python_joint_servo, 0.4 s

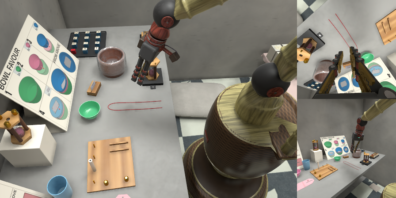R joints 7 -20 32 107 -2 42 26, 506 -65 167, 31 -6 -95, 51 85 11, 20. Torso joints 35. Camera 520 569 801, -5 -64 -77, -100 8 0
arm.servo_j([0.126, -0.351, 0.555, 1.876, -0.032, 0.738, 0.451])
arm.gripper.move(0.020)
torso.move(0.035)

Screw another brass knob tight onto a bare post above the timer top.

arm.servo_j([0.029, -0.357, 0.561, 1.882, -0.014, 0.696, 0.232])
